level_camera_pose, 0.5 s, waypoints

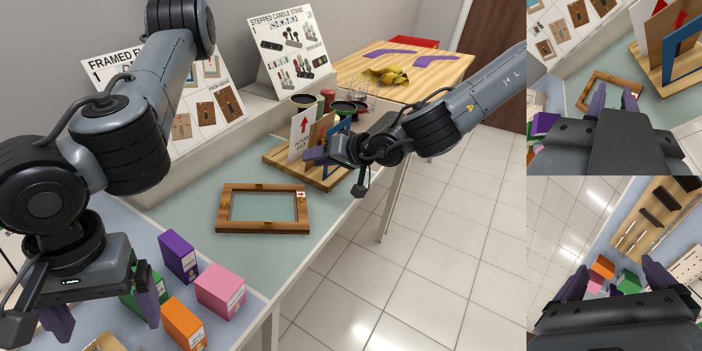R -188 379 218, 3 100 -2, -99 3 -15, 94. L 122 430 662, -60 53 59, 78 55 29, 31. Base. Camera 589, 0 59 81, 100 0 0
R453595304503600498401503485094 L531607416440553559578555529031 B500500500

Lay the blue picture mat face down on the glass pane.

L539593428422558526555542572031
